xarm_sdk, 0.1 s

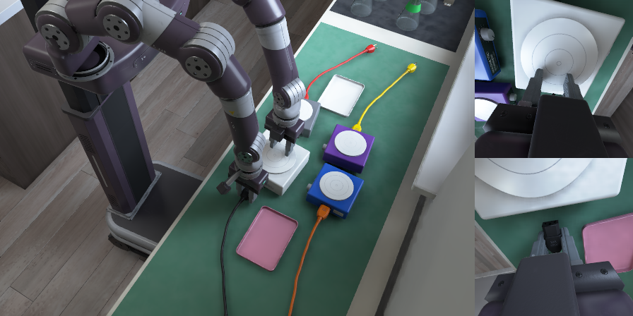R 450 -157 27, -1 0 -100, 98 -19 -1, 27. L 486 2 72, 0 0 -100, -98 19 0, 39. Base. Camera 678 -731 1083, -24 52 -82, 91 41 0
right.set_servo_cartesian([449.8, -156.6, 26.9, -179.7, 0.3, 79.3])
right.set_gripper_position(244)
left.set_servo_cartesian([485.7, 1.7, 72.0, 179.9, 0.1, -101.0])
left.set_gripper_position(356)
base.move(0.0, 0.0, 0.0)

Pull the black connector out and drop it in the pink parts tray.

right.set_servo_cartesian([450.3, -161.2, 49.7, -179.5, 0.4, 79.4])
right.set_gripper_position(3)
left.set_servo_cartesian([484.4, 1.7, 63.2, 179.4, 0.4, -101.1])
left.set_gripper_position(363)
base.move(0.1, 0.3, 0.0)
